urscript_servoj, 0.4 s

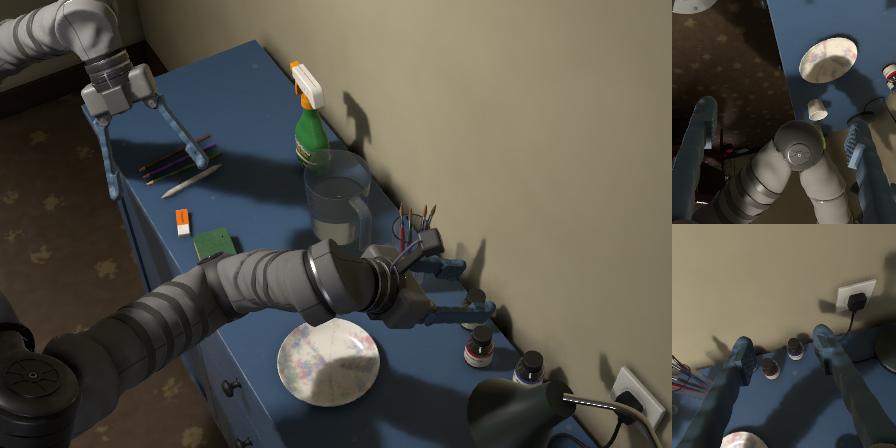R joints 62 -13 43 128 93 145 -102, 540 -476 1164, 76 -28 -58, -35 -94 -2, 57. L joints 73 32 -50 115 -114 111 -82, 417 11 1120, -10 -56 -83, 80 -53 26, 124. Camera -57 -838 2131, 45 45 -77, 69 -72 -2
servoj([1.0761, -0.2236, 0.7459, 2.2317, 1.6289, 2.5224, -1.7789]) # right
rq_move(138) # right
servoj([1.2796, 0.5557, -0.8756, 2.0129, -1.9964, 1.9422, -1.4276]) # left
rq_move(0) # left

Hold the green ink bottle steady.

servoj([0.6760, -0.2306, 0.5272, 2.1644, 2.2134, 1.9271, -1.0114]) # right
servoj([1.4420, 0.3974, -1.1377, 1.8052, -2.1033, 1.9652, -1.7439]) # left
rq_move(120) # left
